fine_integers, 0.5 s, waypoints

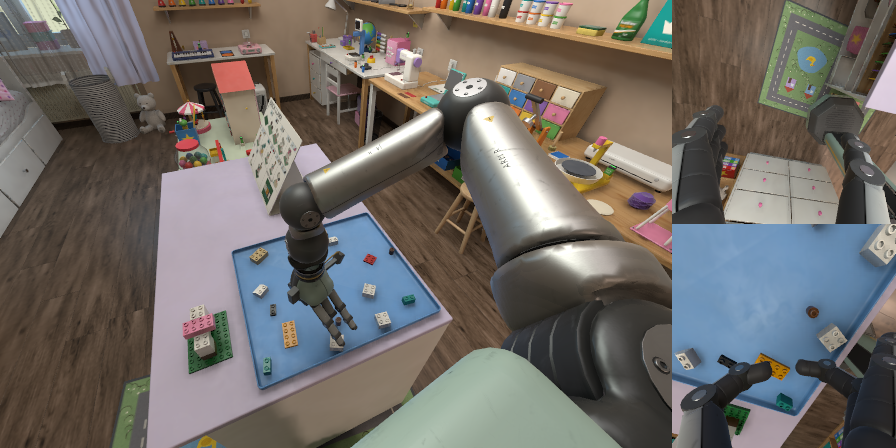R 435 -171 83, 1 1 -100, -95 -32 -1, 23, tips 0 -21 128, 23 100 131, 0 19 131, -23 102 129. L 421 557 331, 0 0 -100, 0 -100 0, 126, tips 0 76 145, 23 -74 147, 0 -74 147, -23 -74 147. Base. Head -32 43. Camera 125 -42 673, 62 -38 -69, -52 -85 0
43527,-17052,8276,-25463,18218,-74,2283,0,-2118,12842,2303,10026,13131,0,1935,13074,-2303,10225,12903,42116,55694,33119,31389,4,-34,12610,0,7572,14487,2303,-7407,14654,0,-7407,14654,-2303,-7407,14654,0,0,0,-5499,7587

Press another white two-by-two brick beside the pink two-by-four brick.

35799,-30861,5076,-18678,25142,-12,2289,0,-2155,12870,2303,10310,12859,0,1923,13082,-2303,10236,12891,42117,55652,33126,31407,2,-19,12610,0,7572,14487,2303,-7407,14654,0,-7407,14654,-2303,-7407,14654,2,-6,-4,-5494,7587
